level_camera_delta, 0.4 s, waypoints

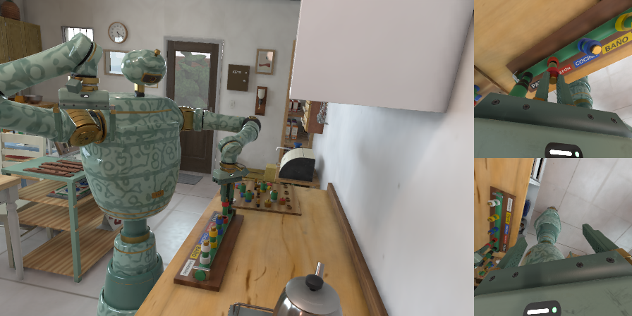R -382 177 759, 0 100 0, -90 0 -43, 110. L -7 462 1090, 0 100 0, -80 0 -60, 15. Base. Camera 619, 2 26 97, 100 -8 0

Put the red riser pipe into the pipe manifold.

R500500500 L499507499500499499485 B500500500
